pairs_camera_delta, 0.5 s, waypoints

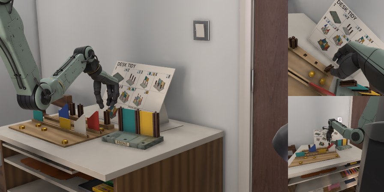R -167 34 2055, 4 98 21, 67 -18 72, 30, tips 19 32 149, 31 80 150, 8 81 150, -13 48 80. Base. Camera 581, -4 -98 -21

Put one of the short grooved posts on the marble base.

position x=+2 y=+31 z=+6 rotation rx=+0.0 ry=+2.8 rz=+0.6 grip=-1 thumb thumb_x=+0 thumb_y=+0 thumb_z=+0 index index_x=+0 index_y=-1 index_z=+0 middle middle_x=+0 middle_y=-1 middle_z=+0 ring ring_x=+0 ring_y=+0 ring_z=+0 | base forward=+0 left=+0 turn_left=+0.0
